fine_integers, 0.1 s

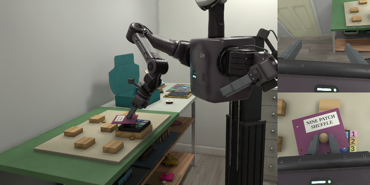R 428 -153 106, 48 -31 -82, -54 -84 0, 24. L 319 501 332, 76 -42 -49, -58 -78 -23, 110. Base. Camera 738 1137 491, -26 -94 -20, -96 28 -5
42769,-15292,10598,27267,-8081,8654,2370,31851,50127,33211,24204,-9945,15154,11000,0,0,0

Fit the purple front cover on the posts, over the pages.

40326,-14502,10459,26193,-10157,8157,0,31879,50090,33218,24201,-9963,15161,11000,-32,-3,5
